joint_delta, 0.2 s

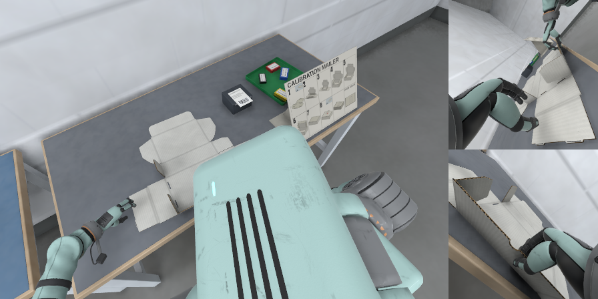R joints 18 14 -55 118 14 -111 94, 358 -18 53, 14 0 -99, 99 0 14, 0, tips 13 31 104, 17 40 104, 4 41 103. L joints 12 67 -25 99 137 -44 -72, 439 287 99, 30 -34 -89, -37 82 -44, 40, tips 13 -14 104, 18 -66 105, 3 -66 105. Torso joints 281. Base. Camera 57 69 842, 49 -23 -84, -49 -87 -5

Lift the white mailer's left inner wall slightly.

R502503498490498510502500t503527487i499486492m501494497 L467409552397562427396499t500500500i500500500m500500500 B500500500
